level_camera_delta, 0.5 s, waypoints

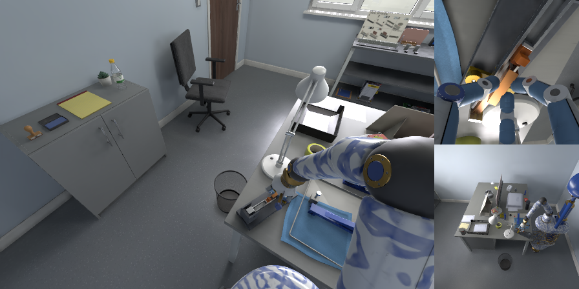R 245 683 391, -1 97 26, -55 -22 81, 14, tips 0 -18 147, 12 7 146, -10 7 146. Base. Head 31 46. Camera 764, 0 72 70, 100 0 0

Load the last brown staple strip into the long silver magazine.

R496504498498500503486t500505498i499497499m501497499 B500500500
